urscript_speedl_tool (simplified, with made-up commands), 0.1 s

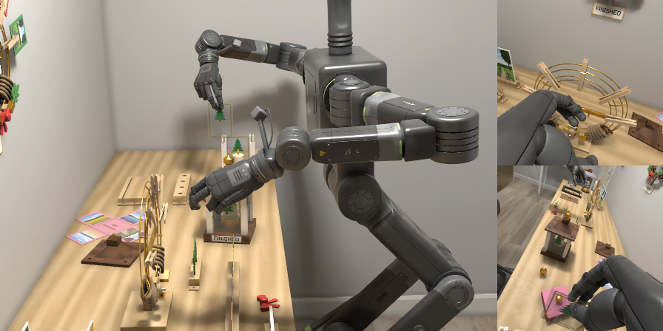R -101 480 2035, 25 96 -15, -25 -8 -96, 0, tips 15 39 124, 24 52 125, 6 52 125, -10 42 56, -22 41 51. L -89 503 1289, -39 70 59, 84 0 55, 49, tips 15 -15 124, 24 -79 125, 6 -79 125, -10 -40 66, -22 -39 59. Base. Camera 752, -1 32 95, 100 2 0

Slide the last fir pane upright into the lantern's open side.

right: speedl(in_tool([0.123, -0.070, 0.046, 0.19, 0.05, -0.59]), a=5)
right: rq_move(254)
right: set_thumb([0.000, 0.000, 0.000])
right: set_index([0.000, 0.000, 0.000])
right: set_middle([0.000, 0.000, 0.000])
right: set_ring([0.000, 0.000, 0.000])
right: set_little([0.000, 0.000, 0.000])
left: speedl(in_tool([0.000, 0.000, 0.000, 0.00, 0.00, 0.00]), a=5)
left: rq_move(123)
left: set_thumb([0.000, 0.000, 0.000])
left: set_index([0.000, 0.000, 0.000])
left: set_middle([0.000, 0.000, 0.000])
left: set_ring([0.000, 0.000, 0.000])
left: set_little([0.000, 0.000, 0.000])
set_base([0.000, 0.000, 0.00])
